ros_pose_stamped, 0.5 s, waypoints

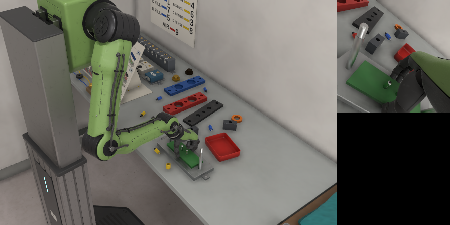R 323 -223 35, -1 -2 -100, 99 -11 0, 53, tips 15 11 125, 23 78 125, 6 79 125, -10 43 55. Base. Camera -503 -1017 1085, 54 59 -60, 75 -67 2
pose: {position: {x: 0.3230, y: -0.2227, z: 0.0346}, orientation: {x: 0.745, y: 0.667, z: -0.010, w: 0.006}}
gripper: {position: 0.0525}
thumb: {thumb_x: 0.0150, thumb_y: 0.0110, thumb_z: 0.1245}
index: {index_x: 0.0234, index_y: 0.0784, index_z: 0.1255}
middle: {middle_x: 0.0063, middle_y: 0.0787, middle_z: 0.1255}
ring: {ring_x: -0.0102, ring_y: 0.0431, ring_z: 0.0554}
base: {forward: 0.0000, left: 0.0000, turn_left: 0.000}

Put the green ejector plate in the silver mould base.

pose: {position: {x: 0.3230, y: -0.2226, z: 0.0351}, orientation: {x: 0.745, y: 0.666, z: -0.010, w: 0.006}}
gripper: {position: 0.0671}
thumb: {thumb_x: 0.0148, thumb_y: 0.0025, thumb_z: 0.1245}
index: {index_x: 0.0234, index_y: 0.0873, index_z: 0.1255}
middle: {middle_x: 0.0064, middle_y: 0.0884, middle_z: 0.1257}
ring: {ring_x: -0.0102, ring_y: 0.0421, ring_z: 0.0584}
